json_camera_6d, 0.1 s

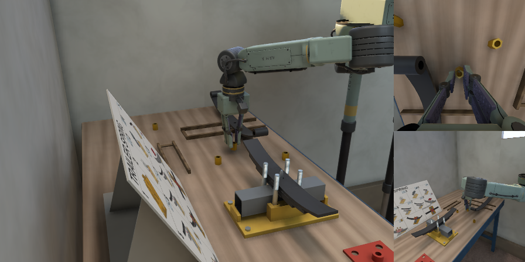R 112 26 1156, 3 92 39, -96 14 -24, 16. Base. Camera 515, -3 -92 -39
{"arm": {"position": [0.112, 0.026, 1.156], "rotation": [0.279, 0.365, -0.888, -0.960, 0.139, -0.244], "gripper": 0.016}, "base": [0.000, 0.000, 0.000]}

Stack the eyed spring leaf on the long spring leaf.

{"arm": {"position": [0.113, 0.029, 1.158], "rotation": [0.278, 0.364, -0.889, -0.960, 0.139, -0.244], "gripper": 0.008}, "base": [0.000, 0.000, 0.000]}
